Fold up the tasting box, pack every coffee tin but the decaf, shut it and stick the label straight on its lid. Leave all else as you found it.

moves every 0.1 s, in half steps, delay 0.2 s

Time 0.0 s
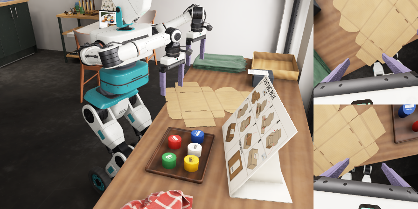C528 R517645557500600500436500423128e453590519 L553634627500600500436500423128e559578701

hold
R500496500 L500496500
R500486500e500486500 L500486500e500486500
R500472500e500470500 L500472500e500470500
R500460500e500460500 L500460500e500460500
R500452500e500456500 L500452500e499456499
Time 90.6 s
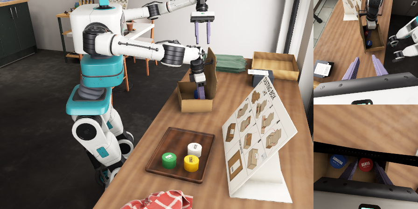C528 R557669567518598501502500400064e514582501 L564610634501587450400500498050e493573684

hold
R500464500
R500428497500500500504
R499406484e497450476
R493406466499500501513e490446463 Le501500501
R483430431e478462434
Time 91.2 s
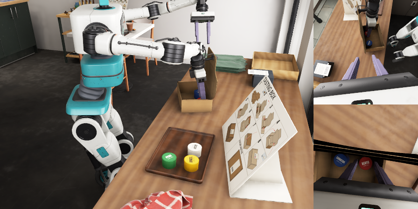C528 R557661567518598501502500400064e514579499 L564609634501587450400500498050e493573684

R472466401e463480409
R463490388e450492397
R456502389e440500398
R452510390e431502403
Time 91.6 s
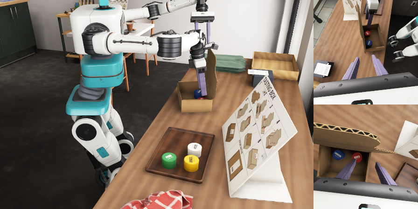C528 R552645550518598500502500400077e506570479 L564609634501587450400500498050e493573684

R452510390e422504408
R452508390e414508414
R452508390e407504425
R453508389
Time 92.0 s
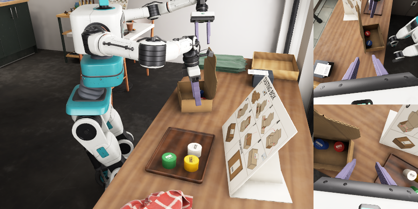C528 R542647525518598501502500400077e489571458 L564610634501587450400500498050e493573685

R452508390
R453506389
R452508390
R452508390
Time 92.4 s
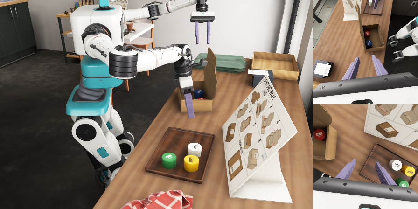C528 R533648504518598501502500400077e471573447 L564609634501587450400500498050e493574684

R452508390
R454508390
R456510394
R459512405
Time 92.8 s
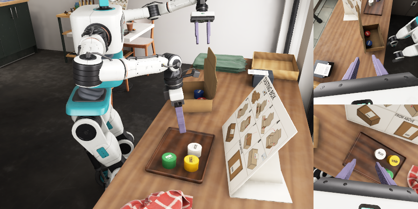C528 R522650479518598501502500400077e446575441 L564609634501587450400500498050e493574684

R464512419
R471512435
R480510451
R490504474
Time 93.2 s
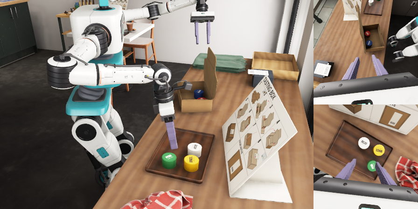C528 R512653456518598501502500400077e426576441 L564609633501587450400500498050e493574684

hold
R500500500
hold
hold
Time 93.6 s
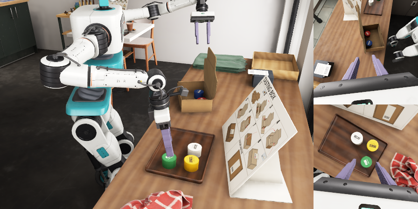C528 R510654452518598500502500400077e425575442 L564609634501587450400500498050e493574684

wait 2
R500530497e504506502
R500560492e510506499
R502564493
R499554499
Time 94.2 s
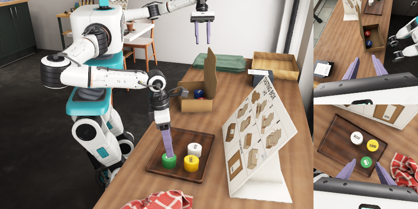C528 R510658451517599500502500400077e426576441 L564609634501587450400500498050e493573684

R497532500
R499510499
hold
R500498500500500500460
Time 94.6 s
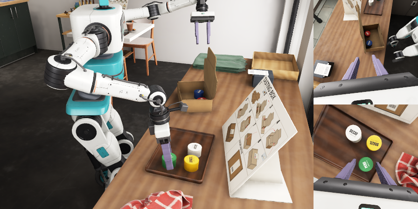C528 R510668451517598500502500400077e428576441 L564610634501587450400500498050e493573684

R500500500500500500460
R500500500500500500460
R500500500500500500460
R500500500500500500460
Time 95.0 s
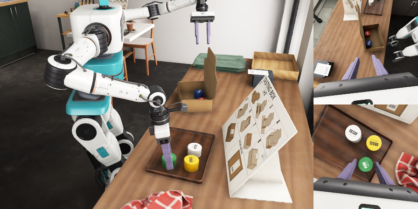C528 R510668450517598500502500400060e428576441 L564609634501587450400500498050e493573684

R500500500500500500490
R500496500500500500490
R500472500500500500490
R500446500
R501430501
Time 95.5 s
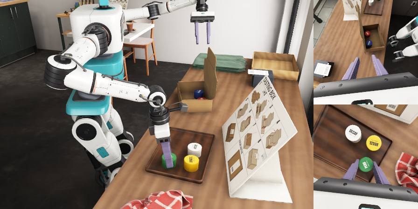C528 R510667450517599500502500400052e428576441 L564609633501587450400500498050e493573684

R501430501
R500458500
R500488500
hold
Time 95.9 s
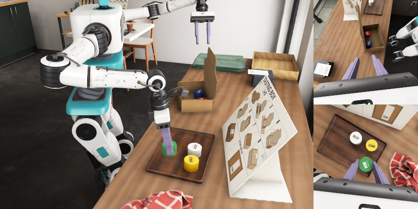C528 R510653451518598500502500400052e424576442 L564609634501587450400500498050e493573684

R500500500
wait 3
R516494545e521504497
R532490589e550504493
R539488608
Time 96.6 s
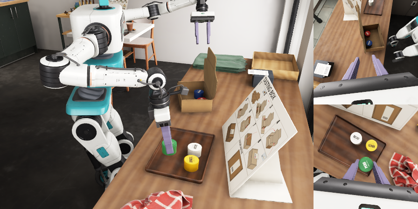C528 R510652451517598500502500400052e424576442 L564609633501587450400500498050e493573684

R540488610
R540486610
R540486612
R540488612
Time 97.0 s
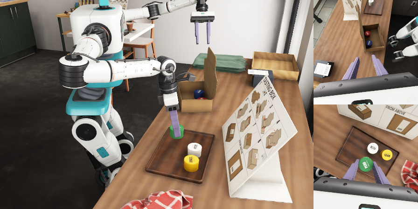C528 R519649475517598500502499400052e439575440 L564609634501587450400500498050e493573684

R539488611e608488526
R540486610e610484538
R540486610e610484546
R539488611e606484558
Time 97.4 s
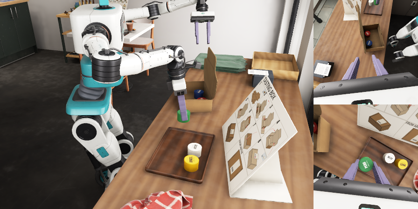C528 R528647500517599500502499400052e462573444 L564609633501587450400500498050e493573684

R540488612
R533490613
R526492615
R516496615
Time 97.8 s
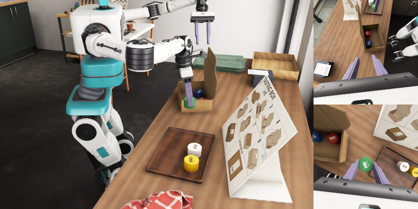C528 R536644524517599500502499400052e487570457 L564610634501587450400500498050e493574684

R509500617e568496590
R507502618e560492596
R507502618
R507502618
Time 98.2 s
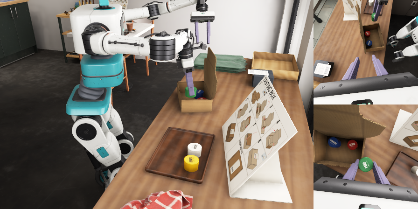C528 R540644553517599500502499400052e508568482 L564609633501587450400500498050e493573684

R507502618
R506504616e525504605
R504514612e516506607
R503546581
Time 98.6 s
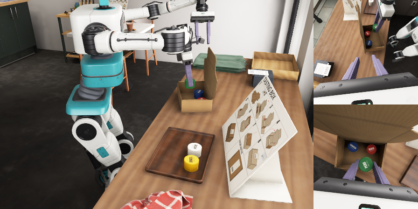C528 R541644579517599500502499400052e516570506 L564610633501587450400500498050e493573684

R502580544
R502588517
R501580504
R500562500
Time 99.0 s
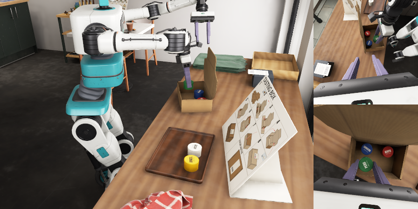C528 R541656592517599500502499400052e517575518 L564609634501587450400500498050e493574684

R500544497500500500512e497520500
R500522497e499504499
hold
hold
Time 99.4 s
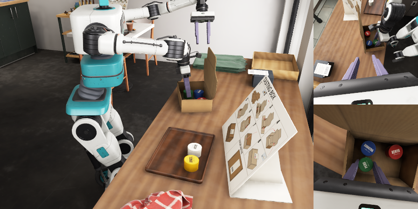C528 R541669592517599500502500400052e516583520 L564609633501587450400500498050e493573684

hold
hold
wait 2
R501466501
R501432499500500500503
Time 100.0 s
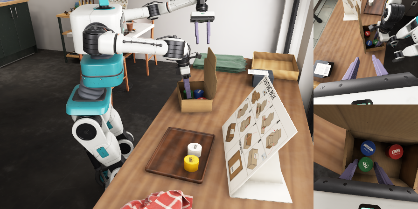C528 R541669592517598500502500400064e516583520 L564609634501587450400500498050e493573684

R499410487
R497406470500500500512e500446462 Le501500501
R495428435500498500500e496454433
R492460402500494500500e486474399
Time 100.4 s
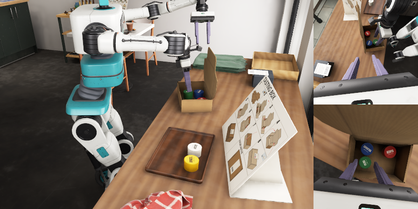C528 R541656591517598500502500400064e517577517 L564609634501587450400500498050e493573684

R491488386501490501500e477488388
R490502385500488503500
R490506385499486501500
R490506385499484501500
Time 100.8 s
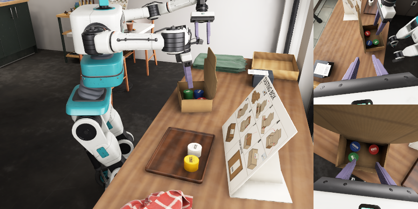C528 R540646572518598502506501400076e514569497 L564610633501587450400500498050e493574684

R490506385499484501500
R490506382499486501500e431498406
R490506382497486500500
R490506385497486500500
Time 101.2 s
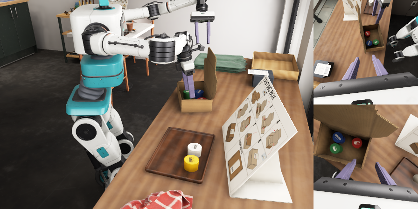C528 R538646546517598504518501402076e502571473 L564609633501587450400500498050e493573684

R490506385499486501500
R490506385499486501500
R490504385499484501500
R490504385499484501500
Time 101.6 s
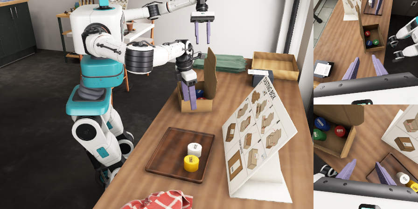C528 R536648517517598506530501405076e478572451 L564609634501587450400500498050e493574684

R491506383500486500500
R491506383499486499500
R490504385497484500500
R490506385497484500500
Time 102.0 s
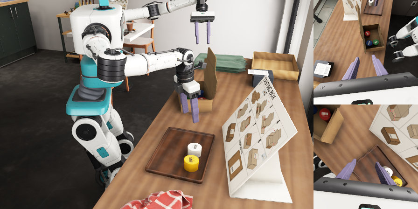C528 R534649495516598508540501408076e464574444 L564609634501587450400500498050e493574684

R491508386500488500500
R493508391500490500500
R492510402
R491514416497498500500
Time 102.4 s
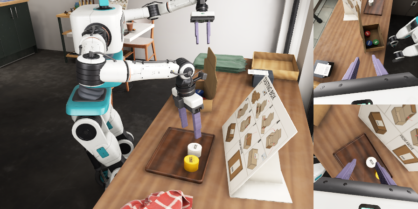C528 R531650469515598509549501413076e450575441 L564609634501587450400500498050e493574684

R495512432
R498508450
R498504474
hold
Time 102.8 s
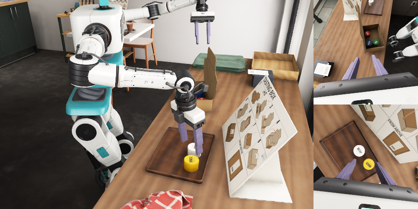C528 R530653450515598510552500414076e446575441 L564609633501587450400500498050e493574684

hold
R500500500
hold
hold
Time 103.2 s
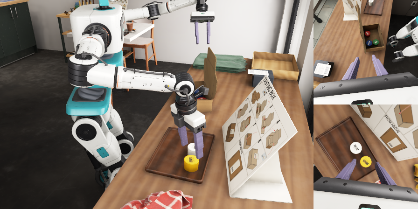C528 R530653447515598509552500414076e445575441 L564609634501587450400500498050e493574684

hold
R501532499
R503562497
R504568499
R503556500
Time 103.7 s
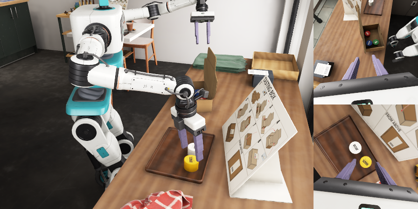C528 R530658447515599509552500414076e446575441 L564609634501587450400500498050e493574684

R500532500
hold
hold
R500500500500500500460
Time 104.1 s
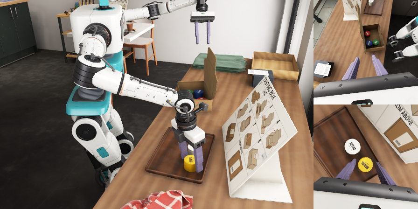C528 R530668447515598509552500414076e450576441 L564609633501587450400500498050e493574684

R500500500500500500460
R500500500500500500460
hold
R500500500500500500460
R500500500500500500490
R500494500500500500490
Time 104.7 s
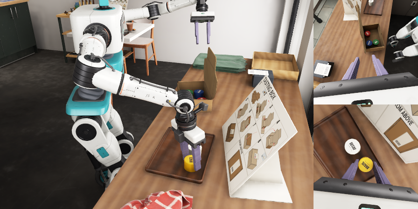C528 R530668447515598509552500414052e449576441 L564609634501587450400500498050e493574684

R500472500500500500490
R500446500
R500430500
R500432500
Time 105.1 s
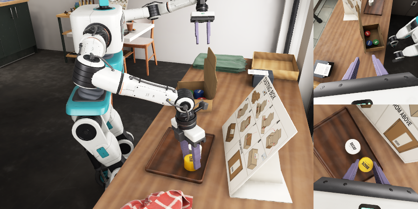C528 R530664447515598509552500414052e448575441 L564609633501587450400500498050e493574684

R500458500
R500486500
hold
hold
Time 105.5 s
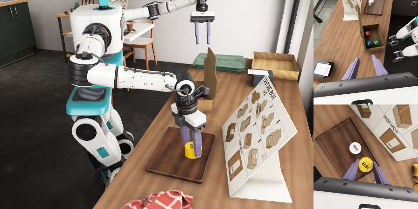C528 R530652447515598509552500414052e446574441 L564609634501587450400500498050e493574684

hold
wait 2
R505496547500508500500
R511490595500516500500
R513486615500520500500
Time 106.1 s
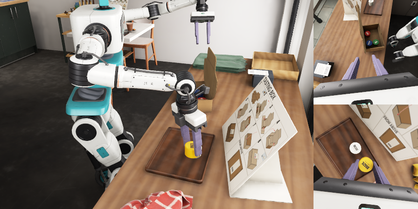C528 R530652448515598509551500414052e446574441 L564609633501587450400500498050e493574684

R511486617501522501500
R510488618501522501500
R510488618503522500500
R511488617503522500500
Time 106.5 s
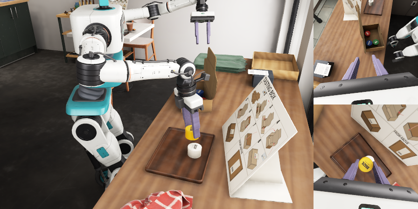C528 R533649473516599506537499407052e451575441 L564609634501587450400500498050e493574684

R511488617500520500500e577498522
R511486617500520500500e586496532
R511486617503522500500e590496543
R511488617503522500500
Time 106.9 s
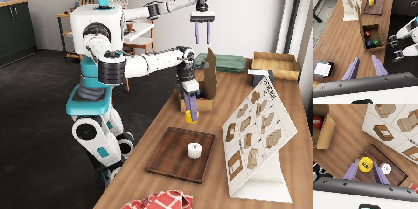C528 R535647499517599503522499402052e466575445 L564609633501587450400500498050e493573684

R511488617501522499500
R513490618500516500500
R513494618501510501500e587498581
R511500619503506500500e577494584
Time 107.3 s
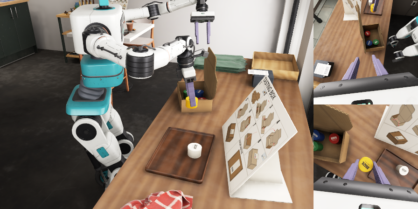C528 R538644525518598501506500400052e487575457 L564609633501587450400500498050e493573684

R513502618
R513504618
R510514612
R507546582
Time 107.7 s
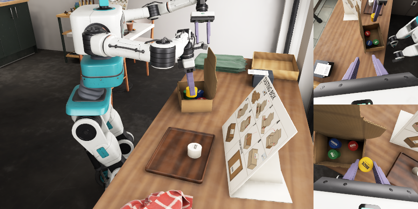C528 R541644551517599500502500400052e504575476 L564609633501587450400500498050e493574684

R505580547
R501590518
R500580503e498534507
R500562500
